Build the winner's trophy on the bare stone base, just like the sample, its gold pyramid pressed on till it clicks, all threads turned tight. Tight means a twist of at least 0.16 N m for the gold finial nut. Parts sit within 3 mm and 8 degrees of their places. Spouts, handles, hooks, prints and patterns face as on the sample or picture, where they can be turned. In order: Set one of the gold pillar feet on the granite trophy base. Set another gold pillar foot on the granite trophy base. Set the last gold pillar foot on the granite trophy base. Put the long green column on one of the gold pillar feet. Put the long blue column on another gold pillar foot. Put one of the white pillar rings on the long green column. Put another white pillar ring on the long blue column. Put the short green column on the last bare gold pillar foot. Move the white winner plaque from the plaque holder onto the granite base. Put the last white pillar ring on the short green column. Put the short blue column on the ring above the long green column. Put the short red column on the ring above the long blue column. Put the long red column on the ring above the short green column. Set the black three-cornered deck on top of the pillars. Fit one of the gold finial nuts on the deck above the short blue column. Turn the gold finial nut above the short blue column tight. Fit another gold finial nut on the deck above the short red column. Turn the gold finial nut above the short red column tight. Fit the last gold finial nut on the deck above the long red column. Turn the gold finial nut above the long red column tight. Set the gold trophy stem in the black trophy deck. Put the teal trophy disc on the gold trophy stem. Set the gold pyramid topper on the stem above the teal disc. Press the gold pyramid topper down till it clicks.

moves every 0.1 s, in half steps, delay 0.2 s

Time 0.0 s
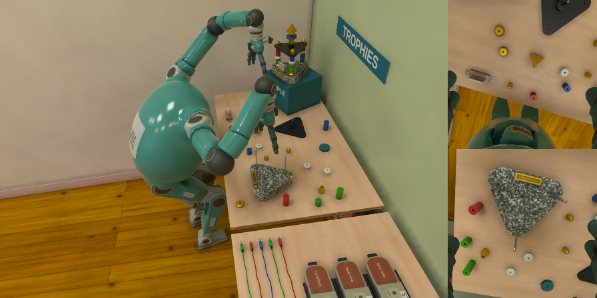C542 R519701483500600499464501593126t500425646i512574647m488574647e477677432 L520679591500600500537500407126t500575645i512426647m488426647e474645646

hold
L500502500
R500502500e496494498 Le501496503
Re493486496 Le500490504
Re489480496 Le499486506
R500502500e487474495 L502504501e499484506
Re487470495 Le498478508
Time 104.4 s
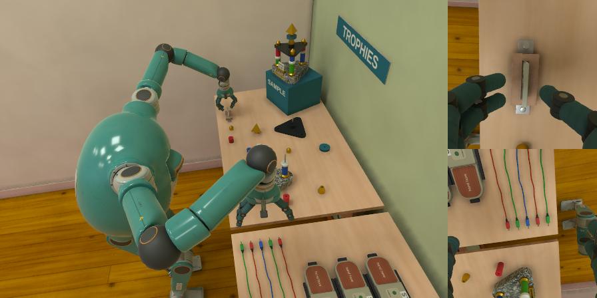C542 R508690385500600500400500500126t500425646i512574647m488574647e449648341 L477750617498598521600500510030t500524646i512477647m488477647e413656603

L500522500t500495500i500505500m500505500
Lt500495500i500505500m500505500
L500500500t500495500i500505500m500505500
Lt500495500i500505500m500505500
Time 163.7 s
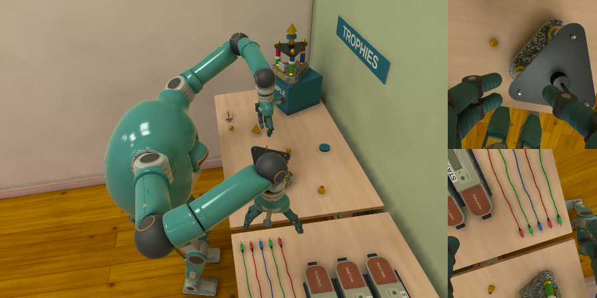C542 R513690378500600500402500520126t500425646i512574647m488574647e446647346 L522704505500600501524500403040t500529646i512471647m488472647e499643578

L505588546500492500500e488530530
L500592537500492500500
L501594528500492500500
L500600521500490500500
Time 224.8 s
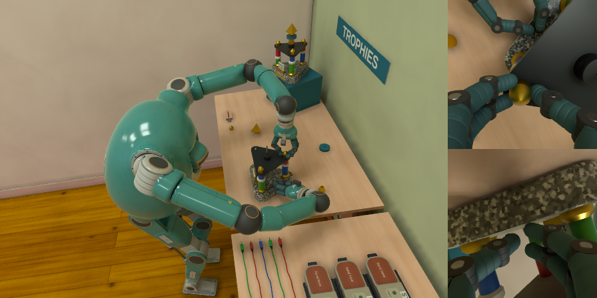C542 R528752470448540575415474455004t500489646i512510647m488510647e495704394 L538721485500600500412500548013t500516646i512487647m488484647e513663555

L502500501500562500500
Ri500496498 L502502501500522500500
hold
hold
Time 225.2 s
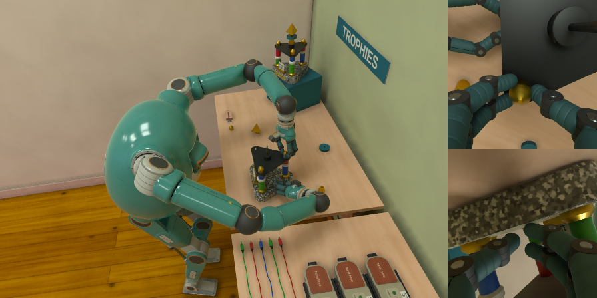C542 R528752470448540575415474455004t500489646i512510647m488510647e495704394 L538721485500600500445500584013t500516646i512487647m488484647e513664556

hold
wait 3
L502502501502496501500t500492497i500506498m500506498
L502502501502490501500t500500501i500501500m500501500
Ri500496499 L502502501500480500500t500502500i500498500m500499500
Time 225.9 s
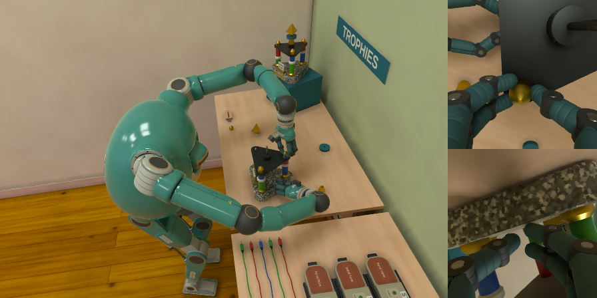C542 R528752470448540575415474455004t500489646i512510646m488510647e495704394 L538721485500600500444500583013t500516646i512487647m488484647e513664555

L502502501500464500500t500503500i500497500m500497500
L502502501500434500500t500503499i500496500m500496500
L503502499500406500500t500505500i500492500m500494500
L503502499500394500500t500504500i500492500m500496500
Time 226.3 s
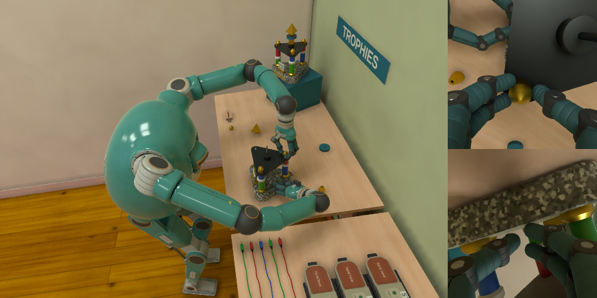C542 R528752470448540575415474455004t500489646i512510646m488510647e495704394 L538721485500600500422500563019t500519646i512484647m488481647e513664555

L501500498500390500500m500499500
L501500498500390500500i500499500e499488497
Ri500495500 L501500498500390500500
L503500499500392500500
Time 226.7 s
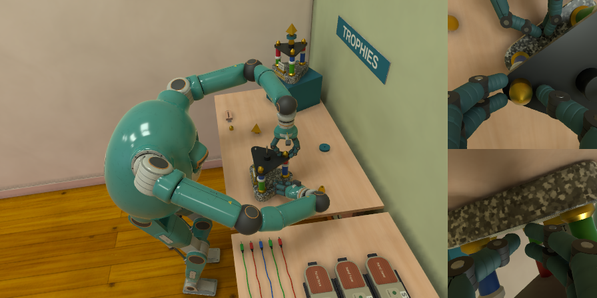C542 R528752470448540575415474455004t500489646i512510646m488510647e495704394 L538721485499600500401499486028t500523646i512477647m488478647e513663555

L503502499500392500500
Ri500496499 L503500499500390500500
L502500501500390500500e500486496
L502500501502390501500
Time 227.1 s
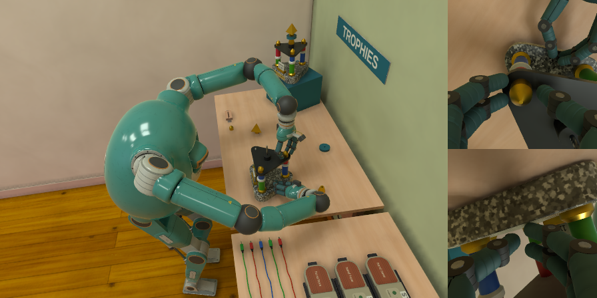C542 R528752470448540575415474455003t500489646i512510647m488510647e495704394 L538721484500600500443499418028t500523646i512478647m488478647e513661555

L503500499501392498500
L502502501501390498500
Ri500496498 L502500501500390500500
L502500501500392500500
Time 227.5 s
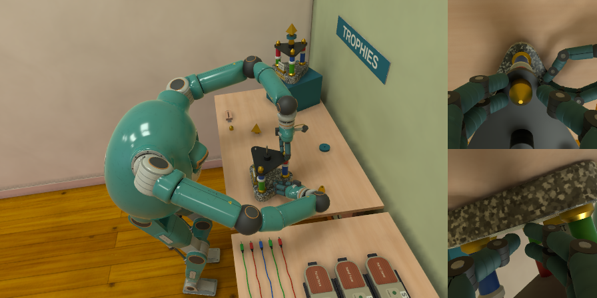C542 R528752470448540575415474455003t500489646i512510647m488510647e495704394 L539721485500600500523500403028t500523646i512478647m488478647e513659555

L502500501500392500500
L502500501500392500500e497486501
L501500503500390500500
L501502503500390500500
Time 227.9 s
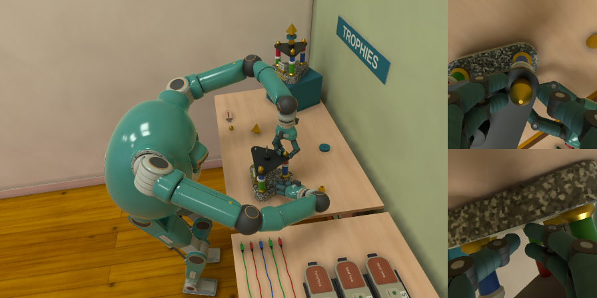C542 R528752470448540575415474455004t500489646i512510646m488510647e495704394 L539721485500600500587500450028t500523646i512478647m488478647e512657555

L500502500500392500500
L499500502502390501500e497484496
L499500502502390501500
L500500500500390500500
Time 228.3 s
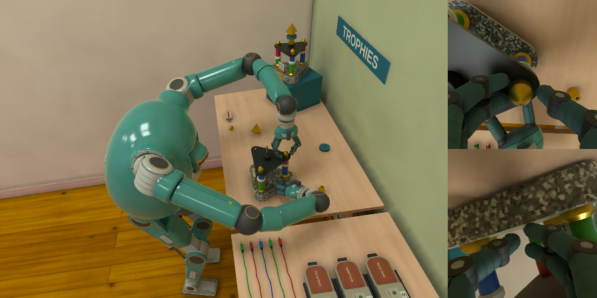C542 R528752470448540575415474455004t500489646i512510646m488510647e495704394 L538721485500600500595500531028t500523646i512478647m488478647e512655554

L500502500500390500500
L500500500500392500500
L500500500500398500500
L500500500500436500500
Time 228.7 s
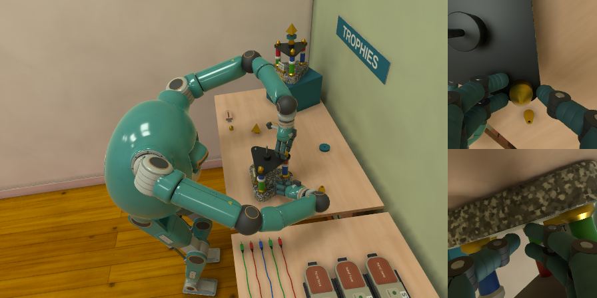C542 R528752470448540575415474455004t500489646i512510646m488510647e495704394 L538721485500600500542500591028t500523646i512478647m488478647e512652554

L500500500500478500500
L502502501
L502502501
Lt500495500i500505500m500505500
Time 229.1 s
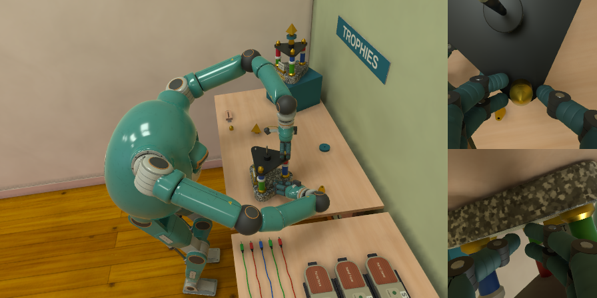C542 R528752470448540575415474455004t500489646i512510646m488510647e495704394 L538721485500600500514500599028t500523646i512478647m488478647e511651554

L500500500500502500500t500494500m500506500
L502500501500504500500t500494500i500505500m500506500
L502500501500506500500t500494500i500506500m500506500
L502502501500510500500t500499499i500505500m500502499
L502502501500520500500i500503500
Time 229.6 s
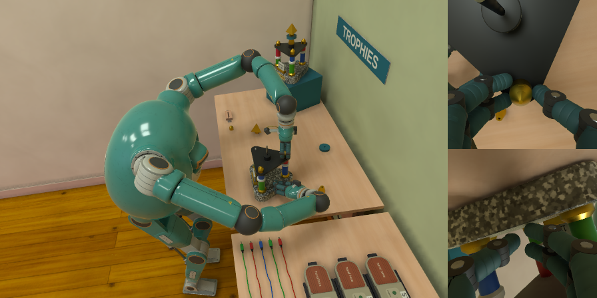C542 R528752470448540575415474455004t500489646i512510646m488510647e495704394 L538721485500600500517500599018t500518646i512483647m488483647e511652554

L502502501500532500500t500492497i500504498m500507497e500496496
L502500501500564500500t500486495i500508496m500511496
L502500501500594500500
L503500499500606500500i500508497m500510497
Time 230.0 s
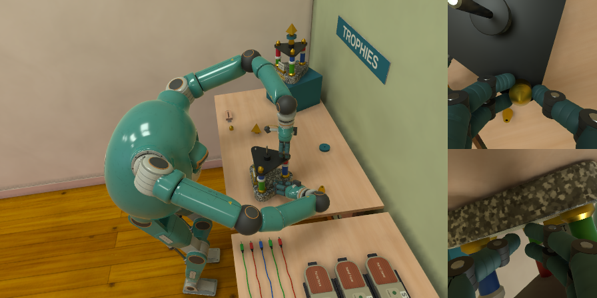C542 R528752470448540575415474455004t500489646i512510646m488510647e495704394 L538721485500600500537500593015t500517646i512485647m488484647e511652554

L501500498500608500500m500511496
L501500498500610500500t500487495i500509497
L501500498500610500500t500485494i500510496m500512496
L501500498500610500500t500484493i500511496m500513495
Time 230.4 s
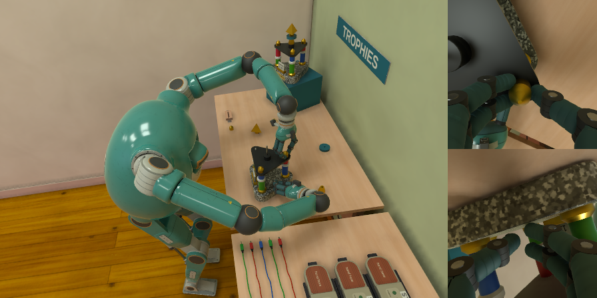C542 R528752470448540575415474455004t500489646i512510646m488510647e495704394 L539721485500600500592500539014t500516646i512485646m488484647e512655554

L500500500500608500500
L500500500500608500500
L500500500500610500500e501504498
L500500500500610500500
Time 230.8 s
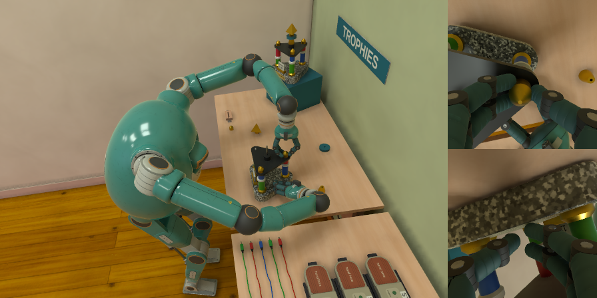C542 R528752470448540575415474455004t500489646i512510647m488510647e495704394 L539721485500600500591500458013t500516645i512486646m488485647e513658555

L500500500500610500500
L500500500500610500500
L500500500500610500500
L499500502500608500500
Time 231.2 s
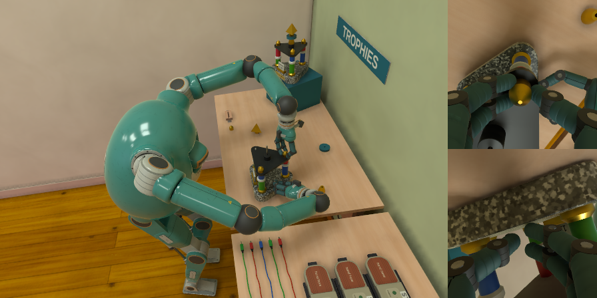C542 R528752470448540575415474455004t500489646i512510646m488510647e495704394 L539722484500600500530500405013t500516645i512486646m488485647e513660555

L499500502500610500500
L499500502500610500500
L499500502500608500500e501498498
L501500503500608500500
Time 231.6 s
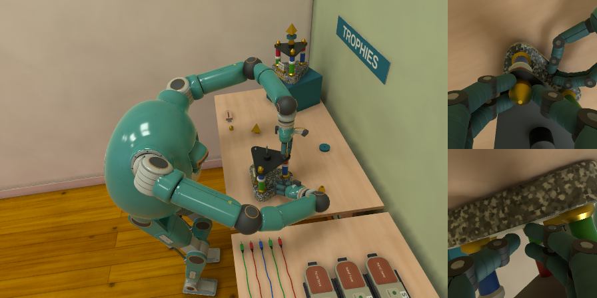C542 R528752470448540575415474455004t500489646i512510646m488510647e495704394 L538722484500600500450500413013t500516645i512486646m488485647e513662555

L501500503499608502500
Ri500496500 L501500503499610502500
L501500503500610500500
L502500501500610500500
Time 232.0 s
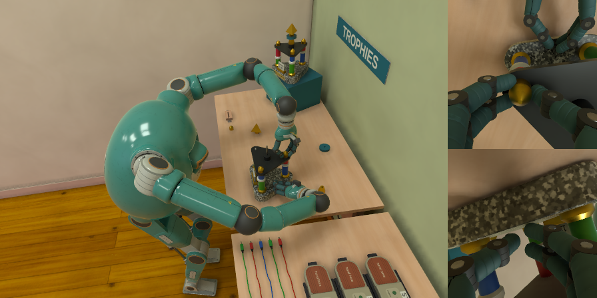C542 R528752470448540575415474455004t500489646i512510646m488510647e495704394 L538722485499600500402499478013t500516645i512486646m488485647e513663555

L502500501500610500500
Ri500496499 L502500501500608500500
L502500501500602500500
L502500501500564500500
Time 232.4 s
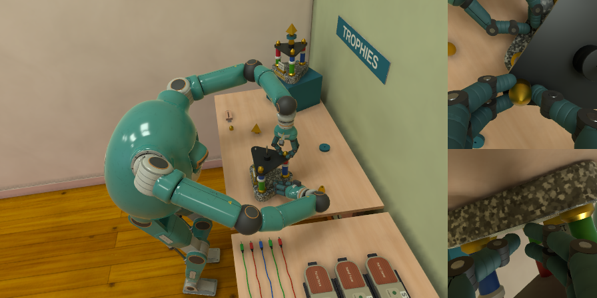C542 R528752470448540575415474455003t500489646i512510647m488510647e495704394 L538722485500600500418500557013t500516645i512486646m488485647e513665555

hold
hold
Ri500496498
hold
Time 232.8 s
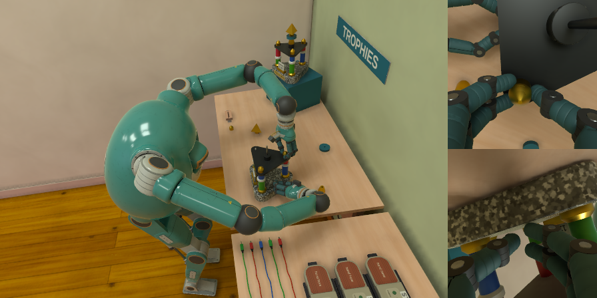C542 R528752470448540575415474455004t500489646i512510647m488510647e495704394 L538722485500600501446500584013t500516645i512486646m488485647e513665555

hold
hold
L501498498t500489495i500507497m500509497
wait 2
L501498498499498502500t500494498i500504499m500505499
L501498498500492500500t500499500i500500501m500501500
L500498500500480500500t500501500i500498500m500499500
L500500500500464500500t500502500i500497500m500497500e500490500
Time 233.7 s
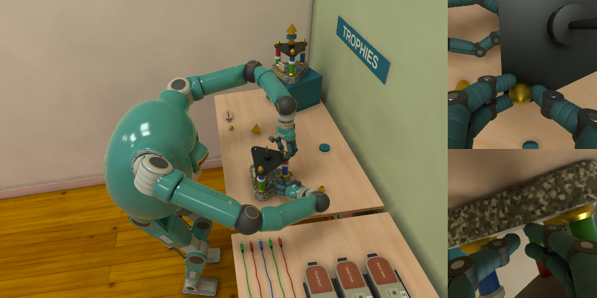C542 R528752470448540575415474455004t500489646i512510646m488510647e495704394 L538722485500600500444500583015t500517646i512485646m488484647e513665555

L501500498500432500500t500503499i500496499m500496499
L501500498500406500500t500505500i500495500m500495500
L501500498500394500500t500504500i500496500
L500502500500392500500t500502500m500498500
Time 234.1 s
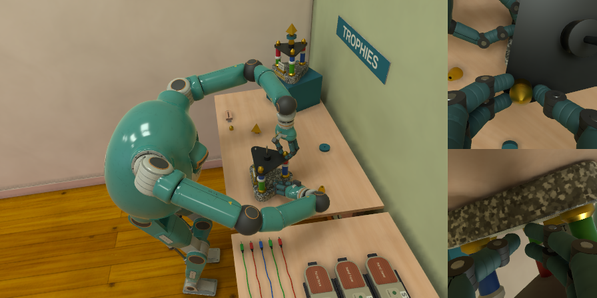C542 R528752470448540575415474455004t500489646i512510646m488510647e495704394 L538721485500600500416500555021t500520646i512482646m488481647e513664555

L502502501500390500500
L503500499500390500500i500499500e499488497
L503500499500390500500
L503500499500392500500
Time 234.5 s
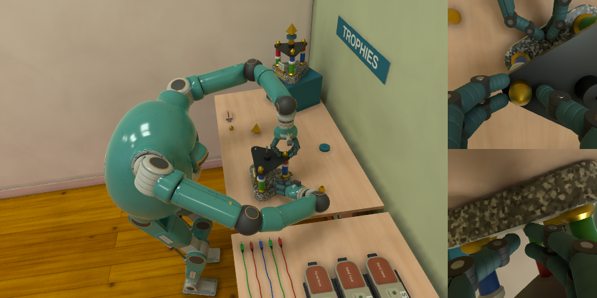C542 R528752470448540575414474455004t500489646i512510646m488510647e495704394 L538721485500600500403500476027t500523646i512479646m488478647e513662555

L502502501502392501500
L503500499500390500500
L503500499500390500500
L502500501500390500500e498486499
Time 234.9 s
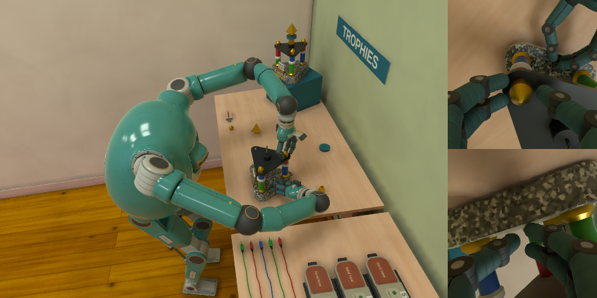C542 R528752470448540575415474455004t500489646i512510646m488510647e495704394 L538721485500600500452500413027t500523646i512478646m488478647e513661555

L502500501500390500500
L502500501500390500500
L502502501500392500500
L502502501502390501500
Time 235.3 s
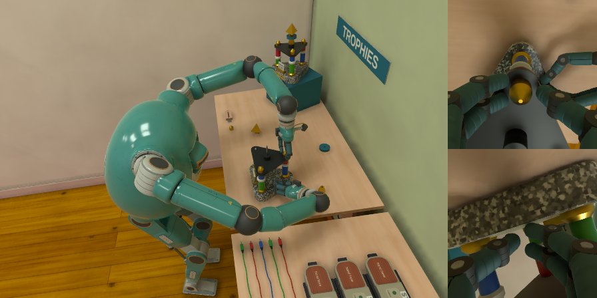C542 R528752470448540575414474455004t500489646i512510646m488510647e495704394 L539721485500600500532500405027t500523646i512478646m488478647e513659555

L501500503502392501500
Ri500495499 L501500503501392498500e497482496
L502500501501390498500
L500500500500390500500
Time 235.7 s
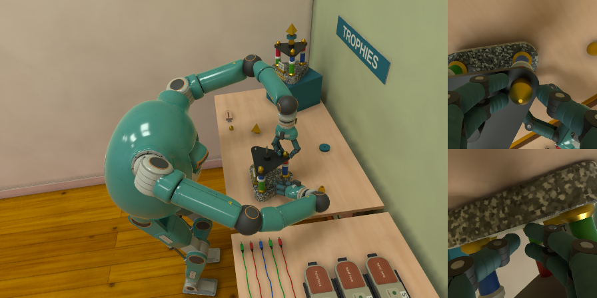C542 R528752470448540576415474455004t500489646i512510646m488510647e495704394 L539721485500600500591500460027t500523646i512478646m488478647e512656554

L499502502500390500500
L501500503500392500500
L500500500500390500500
L500500500500390500500e497484496
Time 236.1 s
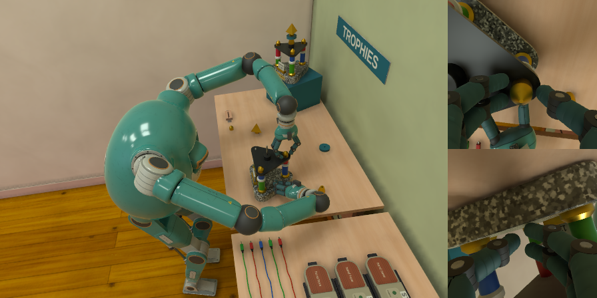C542 R528752470448540575415474455004t500489646i512510647m488510647e495704394 L539721485500600500592499540027t500523646i512478646m488478647e512654554

L500500500500392500500
L499500502500398500500
L500500500500436500500
hold
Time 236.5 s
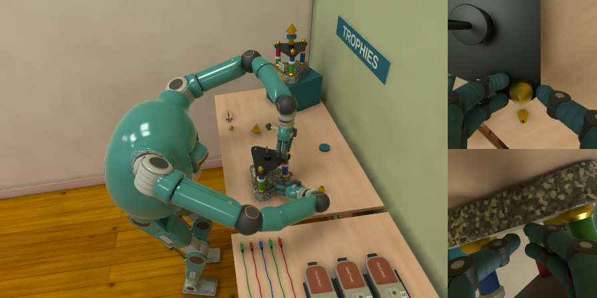C542 R528752470448540575415474455004t500489646i512510647m488510647e495704394 L538721485500600500533500594027t500523646i512478646m488478647e511651554

hold
L500500500500500500500
hold
hold
L502500501500502500500t500495500i500504500m500505500
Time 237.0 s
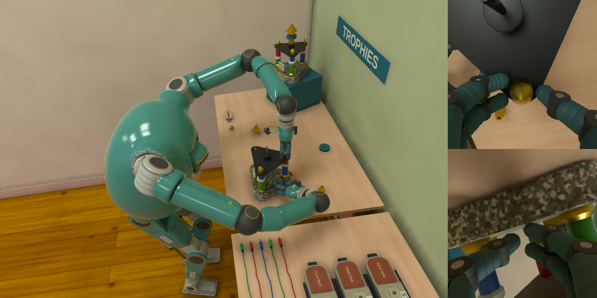C542 R528752470448540575415474455004t500489646i512510647m488510647e495704394 L538721485500600500515500599027t500523646i512478646m488478647e511651553

L502500501500504500500i500505500
L502502501500506500500t500495500m500505500
L500502500500510500500t500495500i500505500m500505500
L500500500500520500500t500499500i500505500m500505500
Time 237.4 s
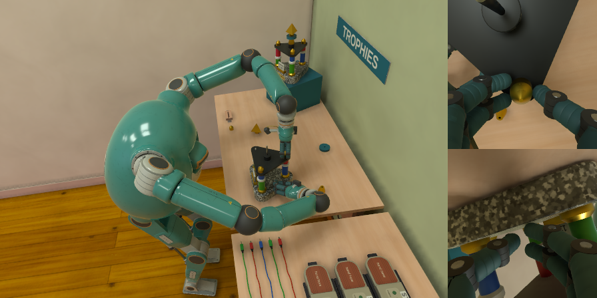C542 R528752470448540575415474455004t500489646i512510647m488510647e495704394 L538721485500600500517500598019t500518646i512482647m488483647e511651554

L500500500499534502500i500505500m500501500
L502502501499564502500t500497499i500501500m500502499
Ri500496498 L502502501500592500500t500491497i500504498m500506498
L503502499500606500500t500486494i500508496m500510496
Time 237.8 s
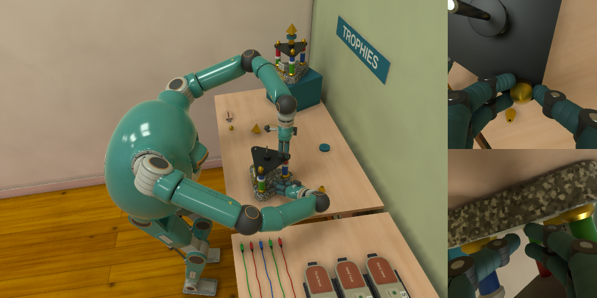C542 R528752470448540575415474455004t500489646i512510647m488510647e495704394 L538721485500600500545500589017t500519646i512485647m488484647e512652554

L503502499500608500500t500483493i500511495m500513495e502504496
L503500499500610500500
L501500498500610500500
Ri500495499 L501500498500608500500
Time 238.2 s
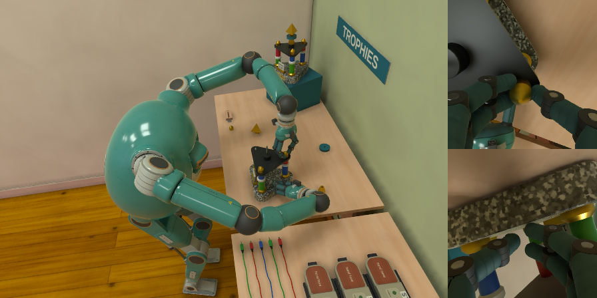C542 R528752470448540575415474455004t500489646i512510646m488510647e495704394 L539721485500600500596500528014t500516645i512486646m488485647e512654554

L501500498500610500500
L501500498500610500500
L501500498499610502500
L499500497500610500500
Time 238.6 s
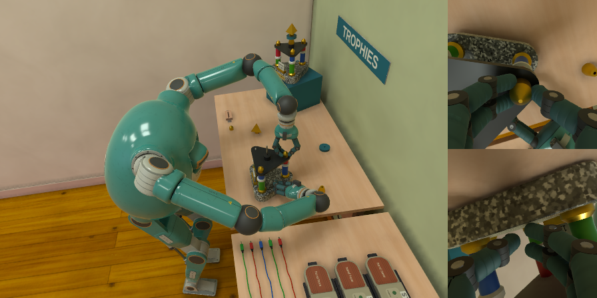C542 R528752470448540575415474455004t500489646i512510647m488510647e495704394 L539721485500600500586500449013t500516645i512486646m488485647e513657554

L499500497500610500500
L498500499500610500500
L498500499499610502500e500502500
L500500500499610502500
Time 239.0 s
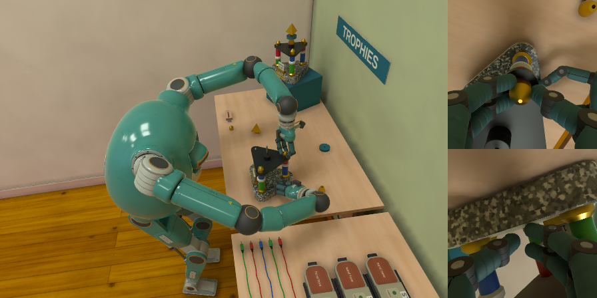C542 R528752470448540575415474455004t500489646i512510647m488510647e495704394 L539721484500600500520500402013t500516645i512486646m488485647e513660554

L500500500500608500500
L500500500498608499500
L500500500497608501500
L499500502499608502500
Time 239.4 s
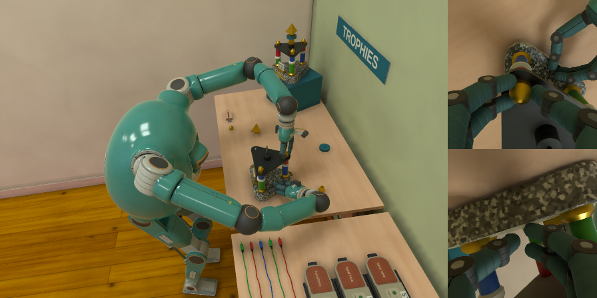C542 R528752470448540575415474455004t500489646i512510647m488510647e495704394 L538721484500600500441500419013t500516645i512486646m488485647e513661555

L499500502500610500500
L500500500500610500500
L500500500500608500500e500500500
L502500501500610500500
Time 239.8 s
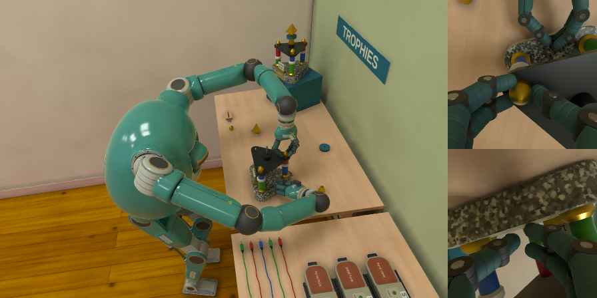C542 R528752470448540575415474455004t500489646i512510647m488510647e495704394 L538721485500600500401500488013t500516645i512486646m488485647e513663555

L502500501499610502500
L502500501499610502500
L502500501500602500500
L502500501500564500500
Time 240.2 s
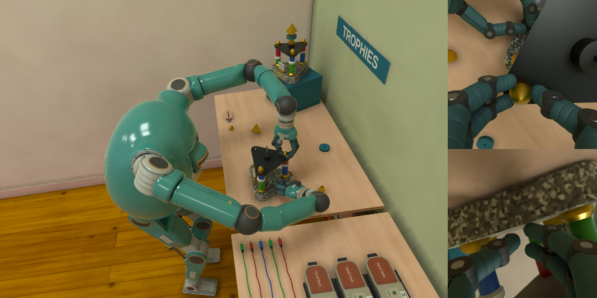C542 R528752470448540575415474455004t500489646i512510647m488510647e495704394 L538721485500600500424499566013t500516645i512486646m488485647e513664555

hold
Lt500489496i500506498m500510497
hold
Lt500492497i500505499m500507498
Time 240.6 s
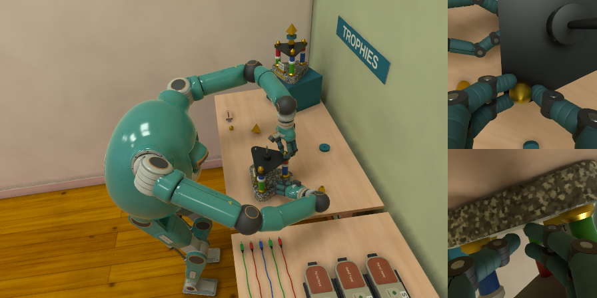C542 R528752470448540575415474455004t500489646i512510647m488510647e495704394 L538721485500600501446499584014t500517646i512486646m488485647e513665555

L500500500500496500500t500497499i500502499m500503499
L501500498500490500500t500501500i500499500m500499500
L501502498500480500500t500502500i500498500m500498500
L500502500500464500500t500503500i500497500m500497500
L500500500500436500500t500503500i500495500m500496500e500492500
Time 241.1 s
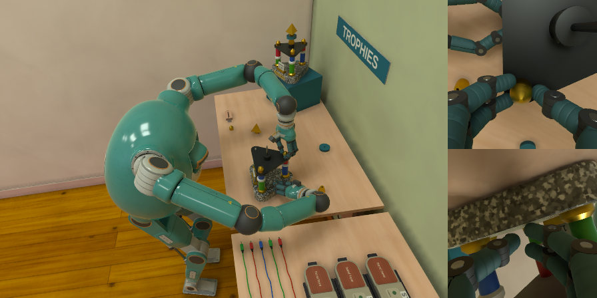C542 R528752470448540575415474455004t500489646i512510647m488510647e495704394 L538721485500600501439500579017t500519646i512485646m488483647e513665555

L501500498500408500500t500504500i500495500m500495500
L501500498500396500500i500496500m500497499
L503500499500394500500
L502500501500394500500
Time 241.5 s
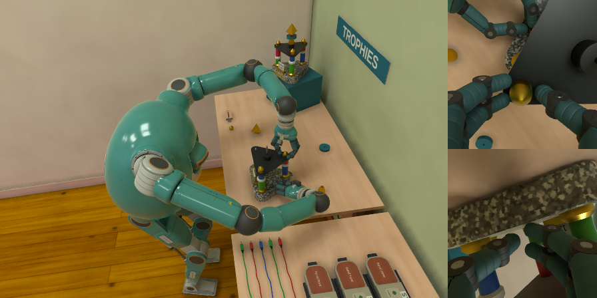C542 R528752470448540575415474455004t500489646i512510647m488510647e495704394 L538721485500600500404500529026t500523646i512480646m488479647e513664555

L501500498500394500500i500499500e498488499
L503500499500394500500
L503500499500394500500
L502502501500394500500
